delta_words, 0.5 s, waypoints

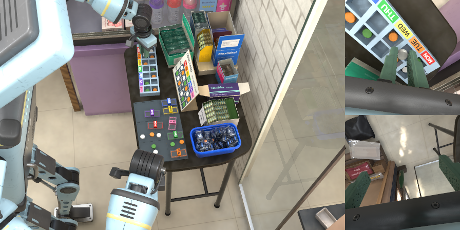R -41 1117 414, 0 100 0, -6 0 100, 110. L -86 1312 1106, 0 100 0, -66 1 75, 16. Base. Camera 2066, 2 85 52, 100 -2 0

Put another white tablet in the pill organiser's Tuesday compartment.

R right 0 L left 1 down 6 away 11 cw 2 close 3 B500500500
